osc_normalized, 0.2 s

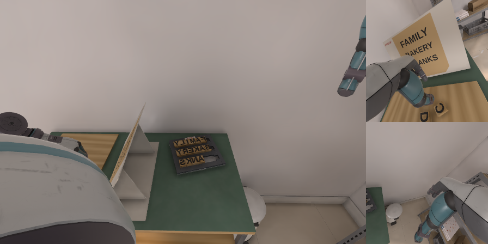R 597 76 1374, 0 0 -100, 100 0 0, 119, tips 21 -14 152, 30 130 154, 6 130 155. L 118 682 938, 3 -4 -100, -93 36 -4, 29, tips 21 -24 153, 22 -92 155, 9 -54 92. Base. Camera 154 65 1493, 53 60 -60, 75 -66 0

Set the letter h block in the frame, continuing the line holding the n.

[0.000, 0.000, 0.000, 0.000, 0.000, 0.000, -1.00, 0.000, 0.000, 0.000, 0.000, 0.000, 0.000, 0.000, 0.000, 0.000, -0.142, 0.084, -0.200, 0.015, 0.002, 0.140, 0.51, 0.000, 0.000, 0.000, 0.000, 0.000, 0.000, 0.000, 0.000, 0.000, 0.000, 0.000, 0.000]
